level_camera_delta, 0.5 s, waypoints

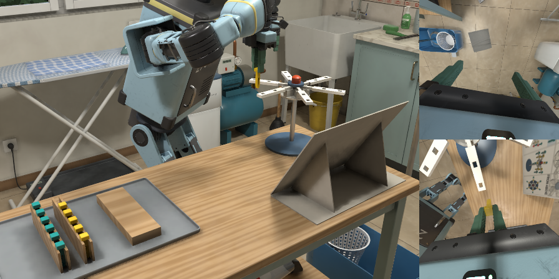R 155 429 1469, 0 100 0, 57 0 -82, 17. L 277 532 2183, 0 100 0, -41 0 91, 110. Base. Camera 770, 0 42 91, 100 0 0

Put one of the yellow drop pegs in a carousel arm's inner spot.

R568508567501500500492 L500500500500500500500 B500500500
